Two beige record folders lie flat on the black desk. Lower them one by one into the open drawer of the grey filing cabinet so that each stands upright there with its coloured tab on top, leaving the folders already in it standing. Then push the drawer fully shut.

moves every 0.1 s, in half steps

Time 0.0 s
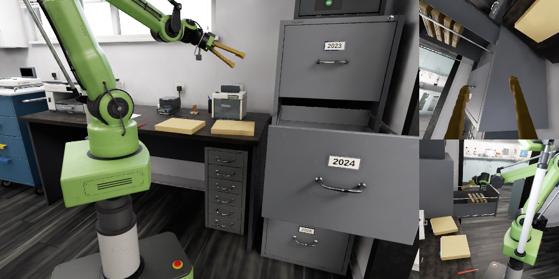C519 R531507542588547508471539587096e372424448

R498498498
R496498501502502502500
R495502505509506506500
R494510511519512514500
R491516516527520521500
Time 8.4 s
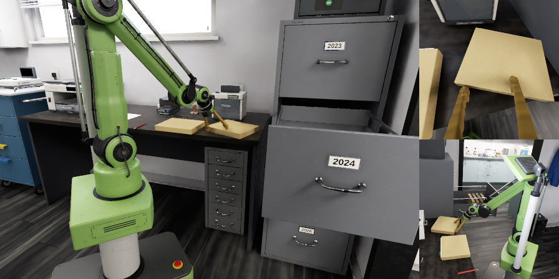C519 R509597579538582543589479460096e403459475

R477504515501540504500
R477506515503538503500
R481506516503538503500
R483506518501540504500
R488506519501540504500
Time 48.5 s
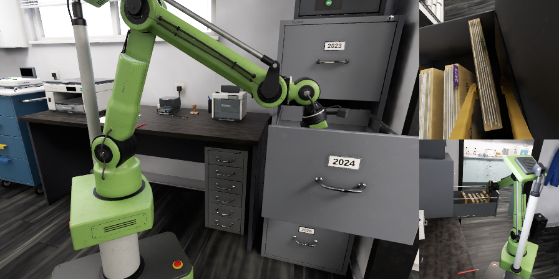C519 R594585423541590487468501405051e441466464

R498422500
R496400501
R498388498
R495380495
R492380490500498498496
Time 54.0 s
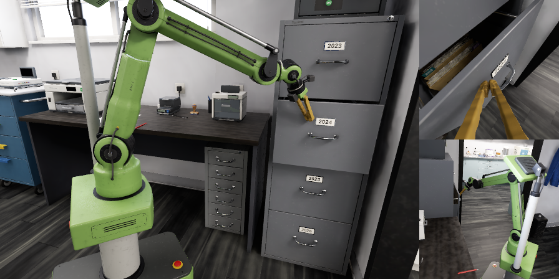C519 R610568517553579531551499414000e441465479

R513498540
R511496534
R508496527
R507496521500500498500
R503498514
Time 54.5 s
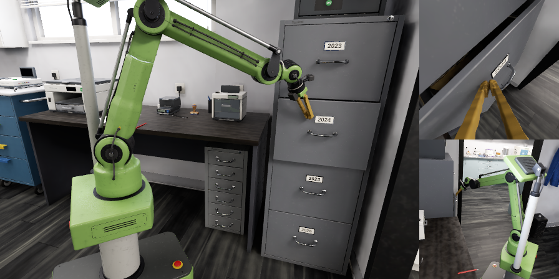C519 R613568526553579532552500414000e444467482

R503498512
hold
hold
hold
hold
R501498504
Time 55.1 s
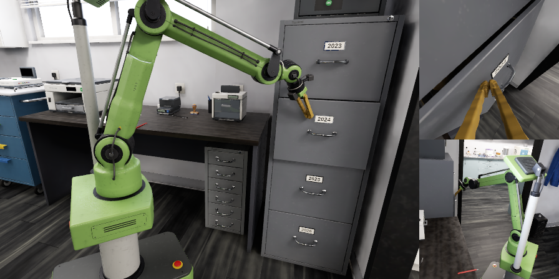C519 R613568528553578532551500414000e444467482

R502498510
R503498514
R503498512
R502498510
R502496508
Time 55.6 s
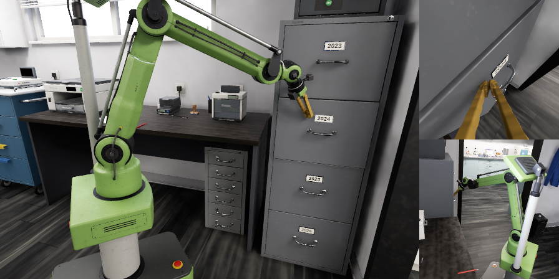C519 R614568531553578532552500414000e446467483

R502496508
R502496508
R504498509
R502498510
R505498513
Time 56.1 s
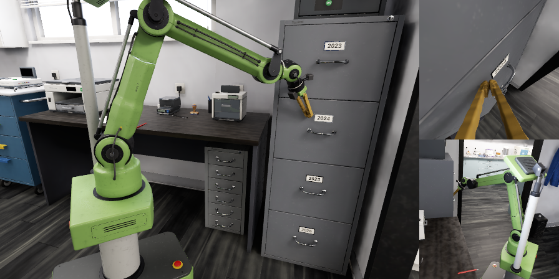C519 R615568533553579532552499414000e446468484

R500498500
hold
hold
hold
hold
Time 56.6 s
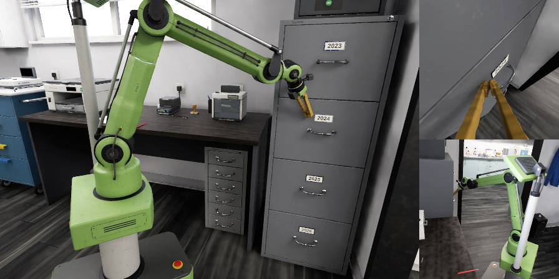C519 R615568532553578532552500414000e446468484

hold
R496498491502500500510
R491498477502500500517
R481494457
R471492443500500500535
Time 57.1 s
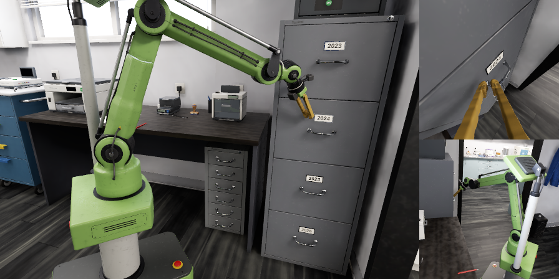C519 R613568528553578533552500414008e444467482

R457488434
R444482430500500500540
R434476432
R429474437498500500540
R427472438498500500533
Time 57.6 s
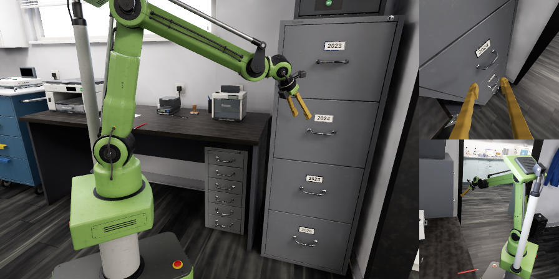C519 R596562508554578533552500415057e427462476

R428472440500500500538
R435476446
R445480454498502500526
R462486467
R475490481500500502500
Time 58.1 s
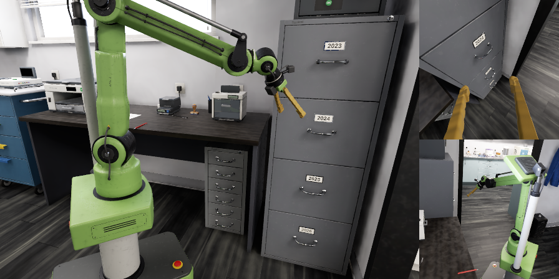C519 R581557496554578532551500414096e410459474

R488494490
hold
hold
hold
hold
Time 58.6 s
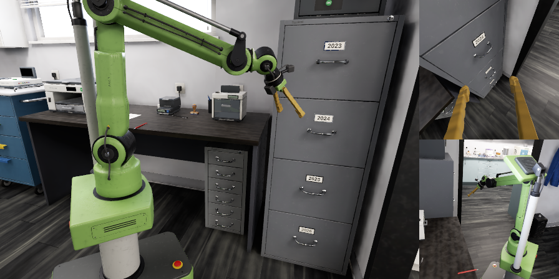C519 R580557495553578532552500414096e409459474

hold
hold
hold
hold
hold
